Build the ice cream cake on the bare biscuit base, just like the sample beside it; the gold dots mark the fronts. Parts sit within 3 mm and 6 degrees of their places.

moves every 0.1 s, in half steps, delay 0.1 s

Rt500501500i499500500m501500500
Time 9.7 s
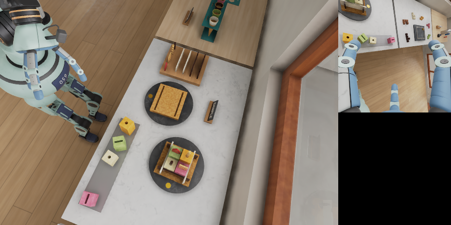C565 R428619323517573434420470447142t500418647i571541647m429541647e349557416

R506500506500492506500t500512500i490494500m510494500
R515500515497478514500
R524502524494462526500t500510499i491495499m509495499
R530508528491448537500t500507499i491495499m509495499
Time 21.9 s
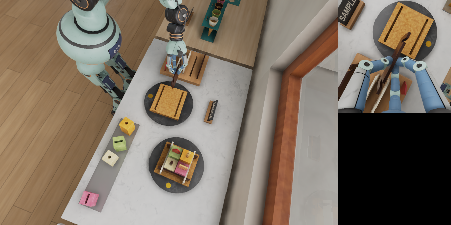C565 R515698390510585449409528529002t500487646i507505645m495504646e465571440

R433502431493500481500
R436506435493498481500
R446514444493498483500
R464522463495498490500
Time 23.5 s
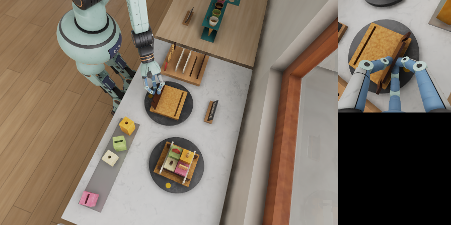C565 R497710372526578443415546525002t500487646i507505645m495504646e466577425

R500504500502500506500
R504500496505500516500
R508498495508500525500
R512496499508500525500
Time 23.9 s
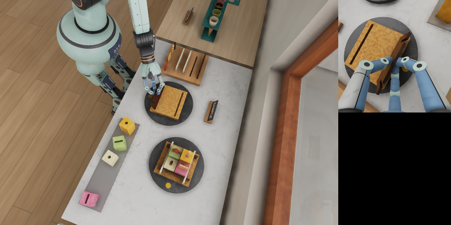C565 R497710372521580444412540526002t500487646i506505645m495504646e466577426

R510498501505500514500
R504500500504500506500
hold
R498500500500500500500
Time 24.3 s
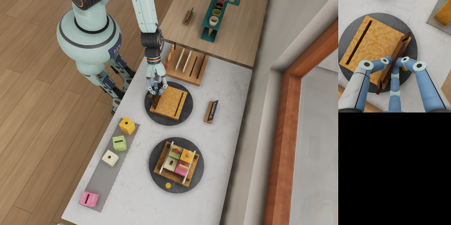C565 R498710371511585448408529527002t500487646i507505645m495504646e467577427

hold
hold
R506498496501500512500
R510500495504500524500
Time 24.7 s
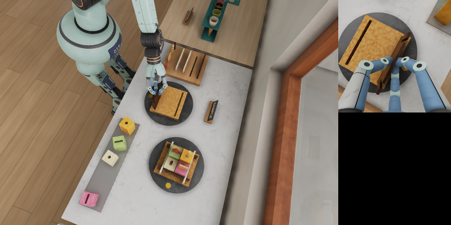C565 R498710371511585448408529527002t500487646i506505645m495504646e467577427

R514502497508500531500
R514502497508500531500
R512502499508500525500
R506502502
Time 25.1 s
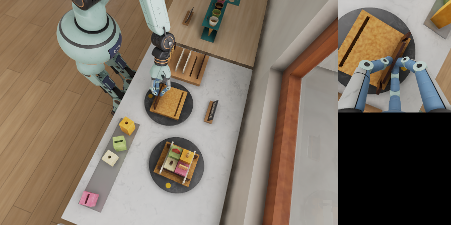C565 R500710370491588453404506528002t500487646i507505645m495504646e472580427

R502502502502500504500
hold
hold
Rt500506497i494496497m507495496
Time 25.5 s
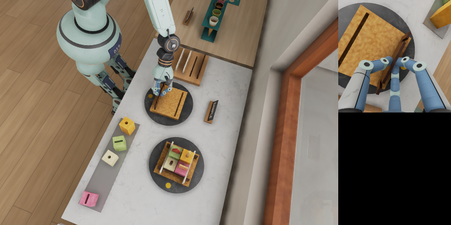C565 R501711371488588454404502529002t500487646i507505645m495504646e473581427

R498500500t500501499i499499499m501499499
Rt500498500i501501500m498501500
Rt500496500i503502500m497502500
Rt500494500i506503500m491505500
Rt500494500i507503501
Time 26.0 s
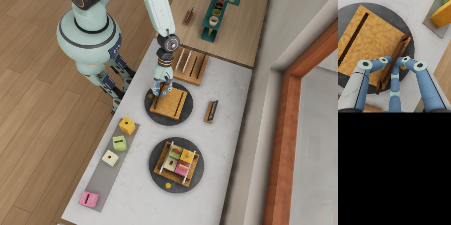C565 R501711371488588454404502529007t500485647i508506645m493506646e473581427

Rt500498500i506503501m493503500
Ri504502501
Rm498500501
hold
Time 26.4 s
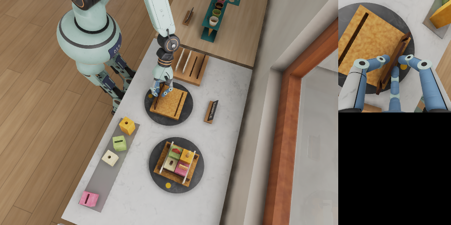C565 R501711371488588454404502529021t500481647i516510646m484510647e473581427

Ri501500500
hold
R498490502
R498470502
R506456504
R519458515498500500500
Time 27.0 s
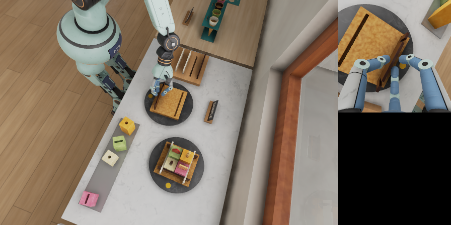C565 R500706371488588454404502529022t500481647i516510646m484510647e470577429

R538468533496500502500
R562478554494502504500
R579486570494502504500
R587492576494502504500
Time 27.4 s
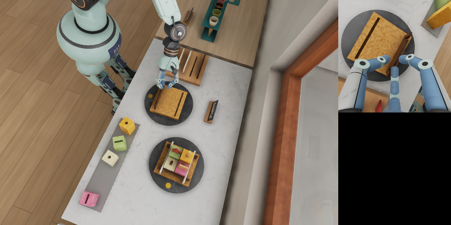C565 R508700378487587452404502529022t500481647i516510646m484510647e471577434

R587494578492504503500
R585498578492502503500
R585500576494502502500
R585502574494502502500
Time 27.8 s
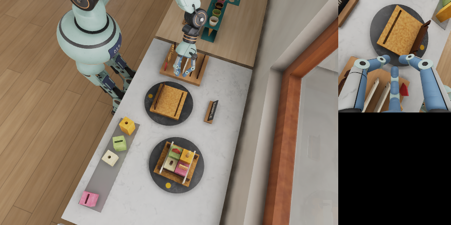C565 R528699394483583447405501531022t500481647i516510646m484510647e481582443

R587506576494502504500
R585510574494502504500
R576512567494502502500
R557514552
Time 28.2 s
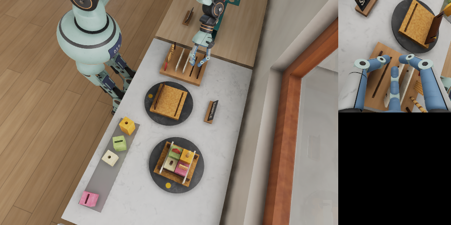C565 R547699410480580443406500533022t500481647i516510646m484510647e493593451

R536514533498500500500
R517508513
hold
hold
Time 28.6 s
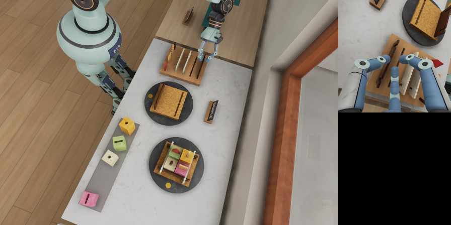C565 R556702418479579442406500533022t500481647i516510646m484510647e499601456

hold
hold
R500516498
R500532498
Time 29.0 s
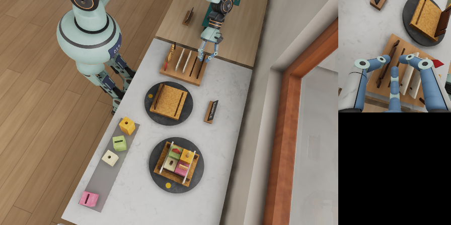C565 R556702418480579442406500533022t500481647i516510646m484510647e499601455

R500542498
R500544500
R500536500
R500524500
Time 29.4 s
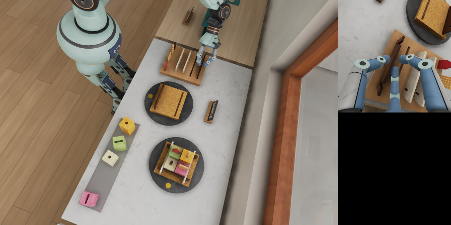C565 R556712418480579442406500533022t500481647i516510646m484510647e502607455

R500512500
hold
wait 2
Rt500505500i496498500m505497499
hold
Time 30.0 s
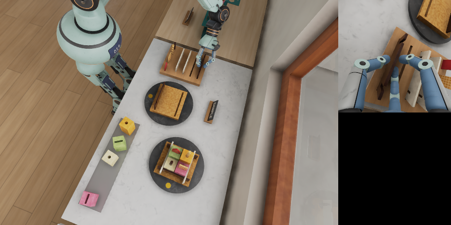C565 R556714418480579442406500533022t500481647i516510646m484510647e502607455

Rt500505500i496498500m505497500
Rt500505500i496497500m504498500
Rt500505500i496498500m504498500
Rt500501500i496497500m500499500
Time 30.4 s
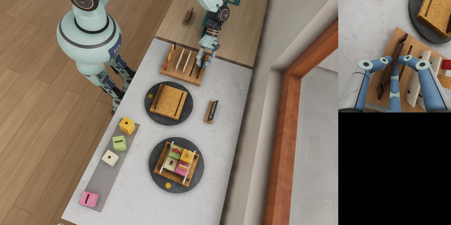C565 R556714418480579442406500533010t500487647i512507647m489507647e502607455

Ri496497500
R500500500t500499499i495496499
Rt500505498i497498498m505497498
Rt500510496i494496495m509494495
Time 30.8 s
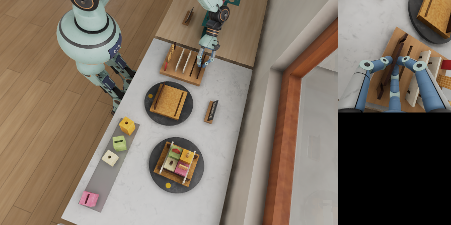C565 R556713418480579442406500533008t500486647i508506647m489506647e502607455

Rt500513494i491494493m513492492
Ri491492493m510492493
R500496500i492492494m508492494
R500490500t500510495i493492495
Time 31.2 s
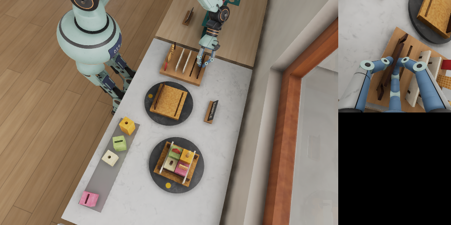C565 R556713418480579442406500533003t500488646i506506645m493506645e502607455

R500482500
R500472500
R500464500m507491495
R500460500
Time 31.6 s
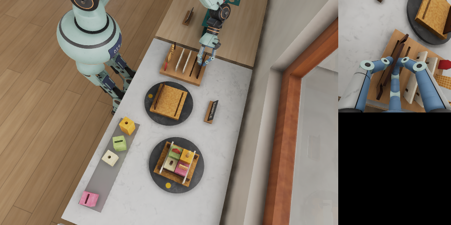C565 R556710418480579442406500533003t500488646i506505645m493506645e501605455

R500468500i491493494m510493494
R500484500
hold
hold
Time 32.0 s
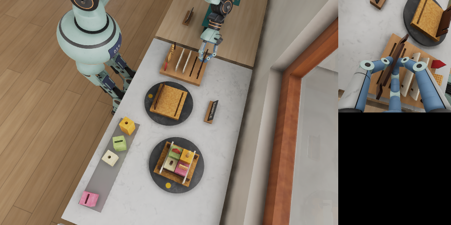C565 R556703418480579442406501533003t500488647i506505645m494506645e499601455

hold
R485492479498500498500
R471486452499498492500
R453486425497498486500
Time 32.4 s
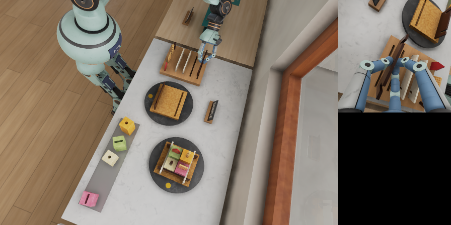C565 R554702415481578441406502533002t500488647i506505645m494506645e498600454

R439490404493498479500
R433496393492498475500
R431500391490498473500
R431504393490498473500
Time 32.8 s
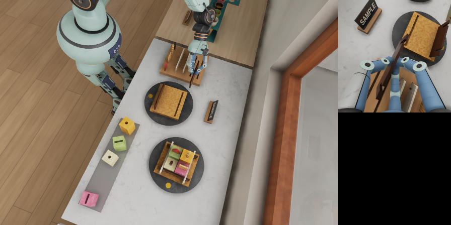C565 R541701393495577437407519531002t500488647i506505645m494506645e488589446

R433508395490496473500
R435514397492496473500
R438520406492498475500
R457528433493498481500
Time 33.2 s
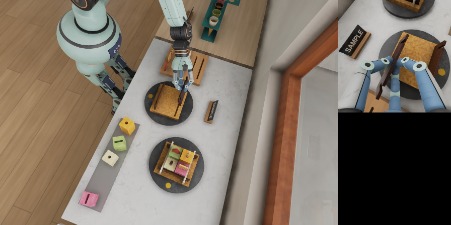C565 R524704368513571431413541526002t500488647i506505645m494506645e479583432

R477532462497498490500
R491520485
R498506496498500498500
hold
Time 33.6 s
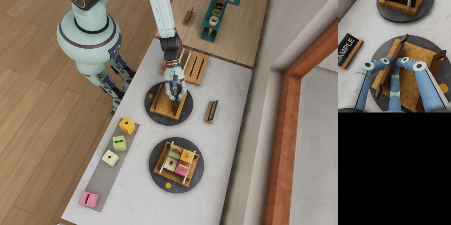C565 R521708363517570430415546525002t500488647i506505645m494506645e479586427

hold
R502498500
hold
R500502500
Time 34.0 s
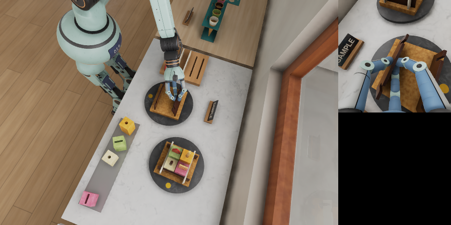C565 R521708363517569430415546525002t500488646i506505645m494506645e479586427

R500508498500498498500
R500510498500498496500
R498508500
R496506502500500500500
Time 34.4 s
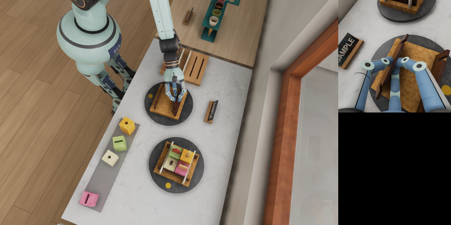C565 R521710363519569430415547524002t500488646i506505645m494506645e480587426

R498504502500500504500t500511495m508492494
R502502498503500514500
R510498495508500529500
R514498497510500529500m509493494
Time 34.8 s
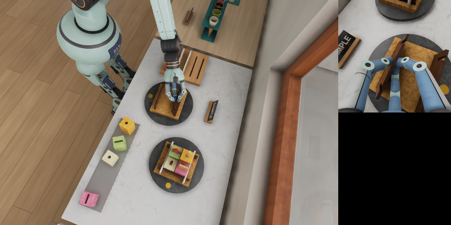C565 R522710363511573432411537525002t500488647i506505645m494505645e481588427

R508500501507500517500
hold
R500500500
hold
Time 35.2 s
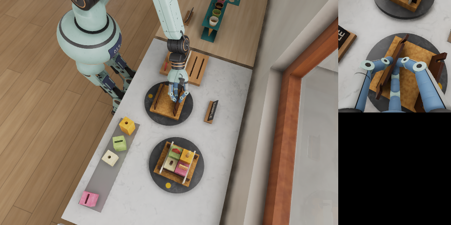C565 R522711363505575435408529526002t500488647i506505645m494506645e481588427

R504500498502500506500
R508498495505500520500
R512500495508500529500
R514502497510500531500
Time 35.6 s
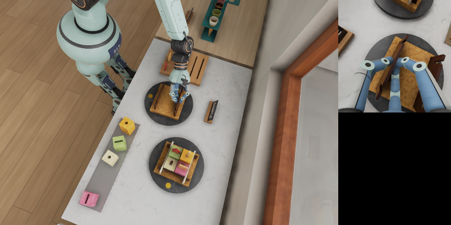C565 R524710362496578437405517527002t500488647i506506645m494506645e483591427

R512504499508500523500
R506502500503500510500
R500500500
R498498500500500500500
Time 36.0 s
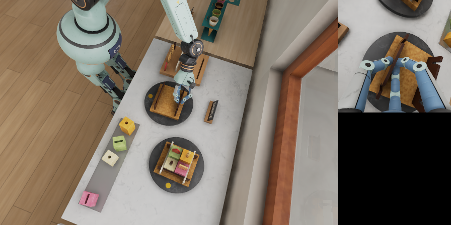C565 R525711362487579440404506528002t500488647i506505645m494506645e486593426

hold
R500500500
Rt500505497i495496497m505496497
Rt500501500i499500500m501500500
Rt500498500i502501500m498501500
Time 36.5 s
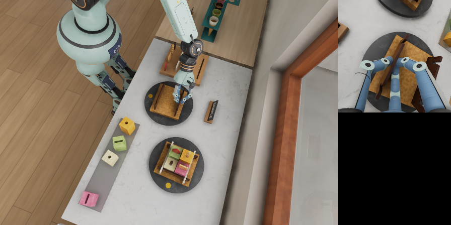C565 R525711362487579440404506528003t500488647i506506645m494506645e486593426

Rt500496500i504502500m496502500
Rt500493499i507503500m493503500
Ri507503501m492503501
Rt500497500i506502501
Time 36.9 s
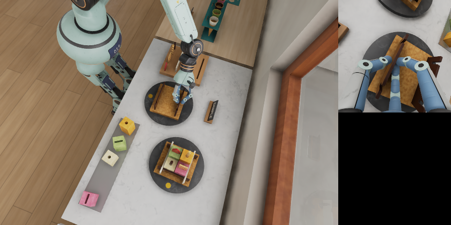C565 R525711362487579440404506528014t500482647i511508645m489508646e486593426

Ri504501501m496501501
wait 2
Ri501500500
R498500500
R498486500
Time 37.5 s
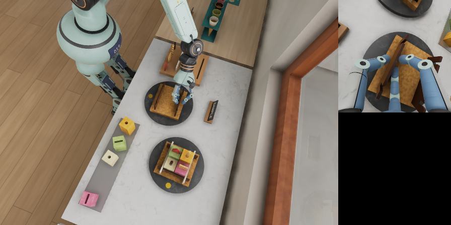C565 R525711362487579440404506528022t500481647i516510647m484510647e486593426

R500464500
R502454504500506500500
R503458510502518500500
R506468522502538500500
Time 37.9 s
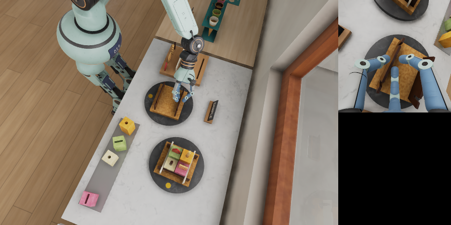C565 R525705362487579440405506530022t500481647i516510646m484510647e483590428

R514480535504560500500
R515492543506574500500
R515496545506578500500
R515496545504578498500
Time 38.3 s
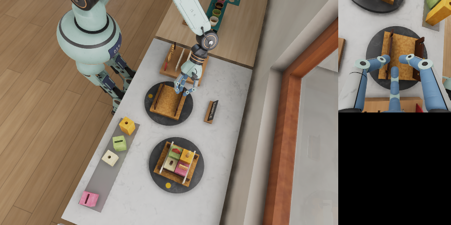C565 R527700371462581456429505571022t500481647i516510647m484510647e490597428

R513498545502578498500
R511500543502578498500
R511500543504578496500
R511500545504580496500
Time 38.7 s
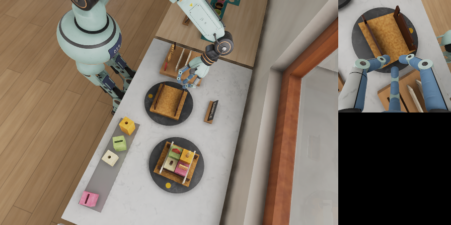C565 R529699380447583482474504596022t500481647i516510647m484510647e494605425

R509500545502578496500
R509502545500578496500
R509502545500580496500
R507504545500580496500
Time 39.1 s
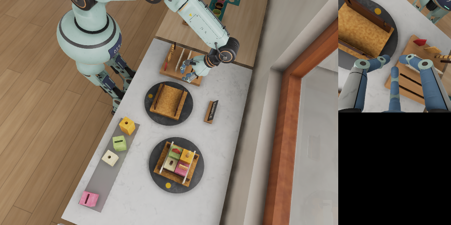C565 R532699393450585519539503592022t500481647i516510647m484510647e494610420

R507504547498578496500
R507502549496578496500
R507504549496580496500
R507504551498578496500
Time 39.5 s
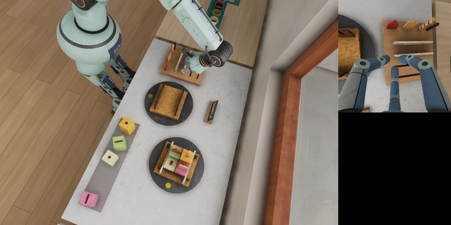C565 R534700403468586539580502560022t500481647i516510647m484510647e490604419

R506506555496580496500
R506508555496578498500
R508508557496576498500
R508510555496566500500
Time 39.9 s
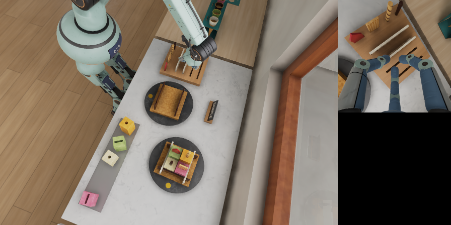C565 R537701415497588547600501505022t500481647i516510646m484510647e482592423

R507512547496546500500
R504510532498526500500
R503506514
R500502502500502500500
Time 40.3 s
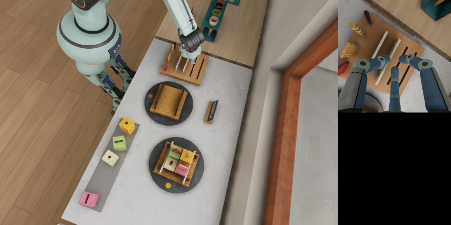C565 R539704425514589543595501467022t500481647i516509646m484510647e479585429

hold
hold
hold
R500514502
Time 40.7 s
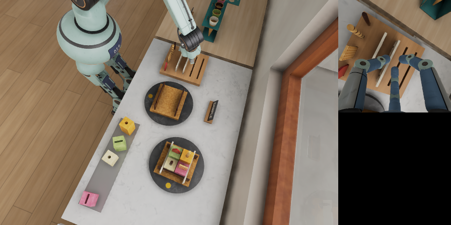C565 R539704425514589543594500467022t500481647i516509646m484510647e479585429

R498530502
R498540502
R498542500
R500534500
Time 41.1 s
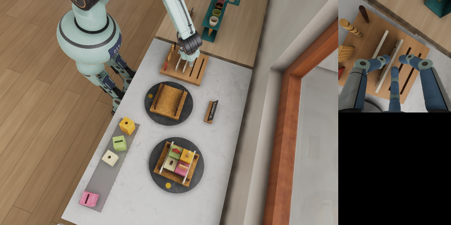C565 R539712425514589543595501467022t500481647i516509646m484510647e482589427

R500524500
R500512500
hold
hold
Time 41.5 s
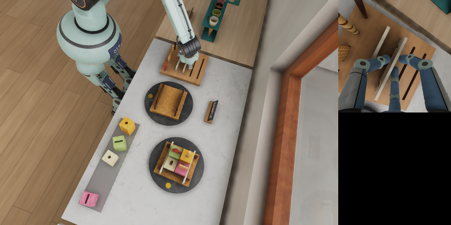C565 R539715425514589543595500467022t500481647i516509646m484510647e484591426

Rt500506500i496498500m504497500
hold
Rt500506500i496498500m505497500
Rt500506500i496497500m505497500
Rt500506500i496497500m505497500
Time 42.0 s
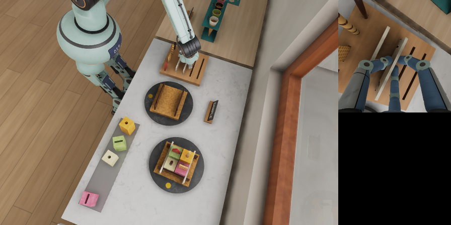C565 R539715425514589543595500467012t500487647i513508647m488507647e483591426

Rt500501500i495497500m501499500
Ri495497499
Rt500500498i494496499
Rt500505498i497498498m504497498
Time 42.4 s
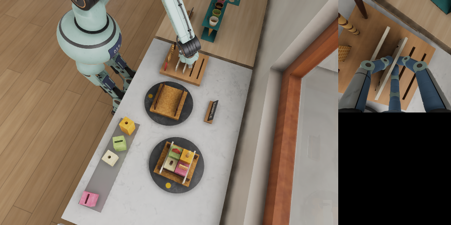C565 R539715425514589543595500467008t500487648i508506647m489507647e483591426

Rt500510496i495496496m509495495
Rt500513494i491493493m512492493
Rt500513494i489491493m511491493
R500498500i490491493m509491494
